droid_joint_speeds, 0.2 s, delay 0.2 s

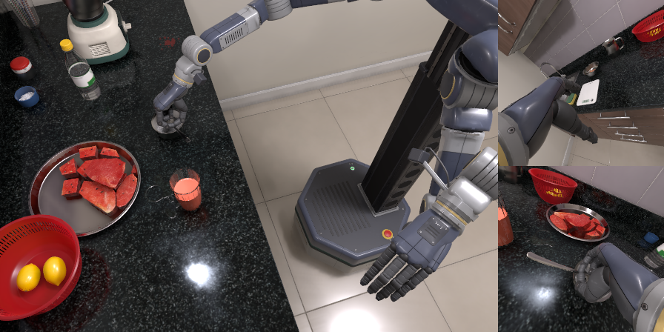R joints 26 68 -76 50 72 -41 18, 712 -123 52, 3 36 -93, 99 10 7, 0, tips 17 39 106, 20 50 107, 6 43 67, -10 41 60, -22 40 55. L joints 66 43 -12 120 34 -104 -1, 399 481 266, 32 12 -94, -85 -40 -34, 96, tips 15 12 123, 21 -106 124, 4 -106 125, -13 -107 122, -28 -104 102. Torso joints 655. Camera 693 612 954, -15 -51 -85, -96 29 -1

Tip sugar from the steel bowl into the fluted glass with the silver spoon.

[-0.01, 0.06, -0.23, 0.32, -0.84, -0.05, 0.70, 1.00, 0.000, 0.000, 0.000, 0.000, 0.000, 0.000, 0.000, 0.000, 0.000, 0.000, 0.000, 0.000, 0.000, 0.000, 0.000, 0.00, 0.00, 0.00, 0.00, 0.00, 0.00, 0.00, 0.00, 0.000, 0.000, 0.000, 0.000, 0.000, 0.000, 0.000, 0.000, 0.000, 0.000, 0.000, 0.000, 0.000, 0.000, 0.000, 0.000]
